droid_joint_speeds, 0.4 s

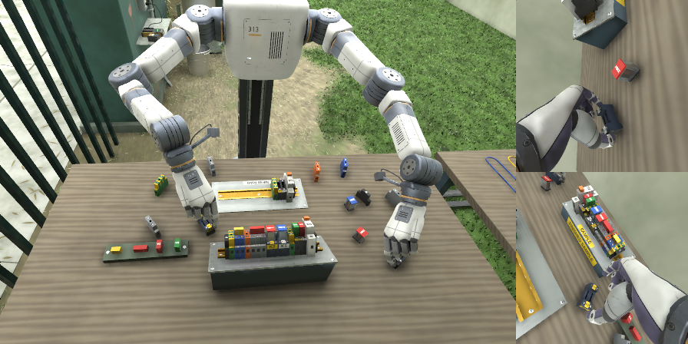R joints 72 40 -66 75 72 -60 1, 697 -217 77, 0 0 -100, 87 50 0, 54, tips 15 -1 124, 15 94 125, 6 43 74, -10 40 66, -22 39 60. L joints 78 23 -80 31 96 -39 -66, 830 284 31, 41 29 -87, -58 82 0, 40, tips 15 -9 124, 15 -83 125, 6 -44 74, -10 -40 66, -21 -39 59. Torso joints 665. Base. Camera 1140 -158 693, -68 11 -72, 10 99 5

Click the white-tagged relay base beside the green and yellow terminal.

[0.00, 0.00, 0.00, 0.00, 0.00, 0.00, 0.00, 0.44, 0.000, 0.000, 0.000, 0.000, 0.000, 0.000, 0.000, 0.000, 0.000, 0.000, 0.000, 0.000, 0.000, 0.000, 0.000, 0.01, 0.03, -0.02, 0.06, -0.02, 0.00, 0.05, 0.79, 0.004, -0.047, -0.005, 0.005, 0.047, -0.007, 0.000, 0.000, -0.006, 0.000, 0.000, -0.007, 0.002, 0.000, -0.008, 0.000, 0.000, 0.000, 0.000]
